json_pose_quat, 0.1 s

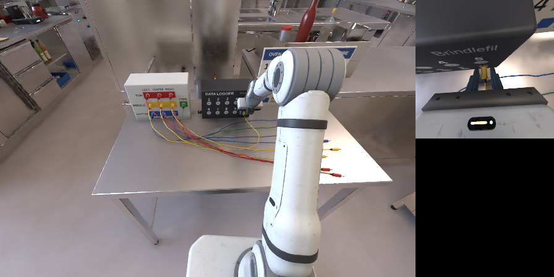R 731 1 51, 51 5 -86, 9 -100 -1, 24. Base. Head 3 46. Camera 4 154 591, 70 4 -72, 5 -100 0
{"arm": {"position": [0.731, 0.001, 0.051], "rotation": [0.016, -0.963, -0.045, -0.265], "gripper": 0.024}, "base": [0.000, 0.000, 0.000], "head": [0.054, 0.798]}

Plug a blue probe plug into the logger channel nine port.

{"arm": {"position": [0.726, -0.001, 0.055]}}
